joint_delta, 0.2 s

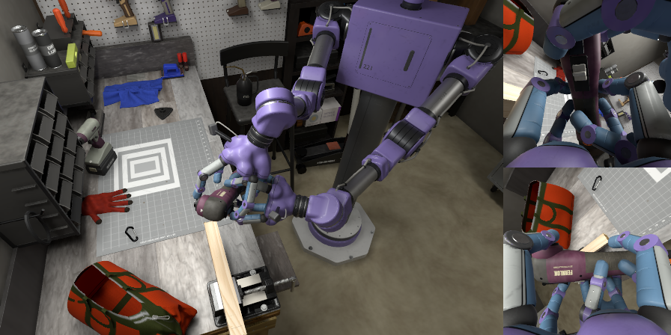R joints 68 -13 55 113 122 -4, 852 -188 283, 43 -26 -87, -69 52 -50, 126, tips 0 -80 179, 65 0 179, 0 66 179, -67 0 179. L joints 55 -16 37 -122 72 -93, 815 -200 255, 27 -96 0, 20 5 98, 52, tips 0 37 175, 38 -11 176, 12 -34 174, -29 13 173. Camera 1254 137 948, -58 -35 -74, -53 85 1

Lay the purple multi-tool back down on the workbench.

R498500503503497501496t500500500i495500500m500495500r505500500 L499500504499501497485t500484493i466519482m493533481r525484485
